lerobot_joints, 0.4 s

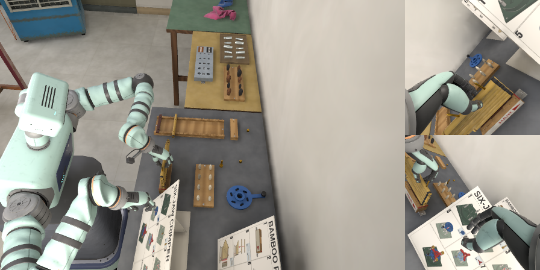R joints 114 93 -64 134 119 -93 89, 448 -203 238, 0 0 -100, 98 19 0, 19, tips 12 24 104, 18 55 105, 3 56 105. L joints 105 45 -68 119 100 -116 128, 499 17 139, 2 3 -100, -100 9 -1, 9, tips 13 -29 105, 17 -50 105, 4 -50 105. Torso joints 139. Base. Camera 594 -561 1063, 6 62 -78, 100 -3 5
{"right_j1.pos": 113.7, "right_j2.pos": 92.9, "right_j3.pos": -63.8, "right_j4.pos": 133.8, "right_j5.pos": 119.0, "right_j6.pos": -93.4, "right_j7.pos": 88.7, "right_grip.pos": 24, "right_thumb_x.pos": 12.2, "right_thumb_y.pos": 23.6, "right_thumb_z.pos": 104.2, "right_index_x.pos": 17.7, "right_index_y.pos": 55.0, "right_index_z.pos": 105.4, "right_middle_x.pos": 2.9, "right_middle_y.pos": 55.6, "right_middle_z.pos": 104.9, "left_j1.pos": 105.3, "left_j2.pos": 45.3, "left_j3.pos": -67.7, "left_j4.pos": 118.6, "left_j5.pos": 100.3, "left_j6.pos": -116.3, "left_j7.pos": 127.5, "left_grip.pos": 11, "left_thumb_x.pos": 13.2, "left_thumb_y.pos": -28.6, "left_thumb_z.pos": 104.5, "left_index_x.pos": 17.2, "left_index_y.pos": -50.0, "left_index_z.pos": 105.3, "left_middle_x.pos": 4.0, "left_middle_y.pos": -50.5, "left_middle_z.pos": 105.0, "t1.pos": 138.6, "forward.pos": 0.0, "left.pos": 0.0, "turn_left.pos": 0.0}

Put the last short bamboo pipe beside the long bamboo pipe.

{"right_j1.pos": 113.7, "right_j2.pos": 93.0, "right_j3.pos": -63.8, "right_j4.pos": 133.9, "right_j5.pos": 119.0, "right_j6.pos": -93.5, "right_j7.pos": 88.7, "right_grip.pos": 24, "right_thumb_x.pos": 12.4, "right_thumb_y.pos": 23.9, "right_thumb_z.pos": 104.2, "right_index_x.pos": 17.7, "right_index_y.pos": 54.8, "right_index_z.pos": 105.3, "right_middle_x.pos": 2.9, "right_middle_y.pos": 55.2, "right_middle_z.pos": 104.8, "left_j1.pos": 105.3, "left_j2.pos": 45.3, "left_j3.pos": -67.7, "left_j4.pos": 118.6, "left_j5.pos": 100.3, "left_j6.pos": -116.3, "left_j7.pos": 127.5, "left_grip.pos": 18, "left_thumb_x.pos": 13.1, "left_thumb_y.pos": -25.6, "left_thumb_z.pos": 103.9, "left_index_x.pos": 17.1, "left_index_y.pos": -52.4, "left_index_z.pos": 105.4, "left_middle_x.pos": 4.0, "left_middle_y.pos": -54.2, "left_middle_z.pos": 104.8, "t1.pos": 138.6, "forward.pos": -0.3, "left.pos": 0.0, "turn_left.pos": 0.0}
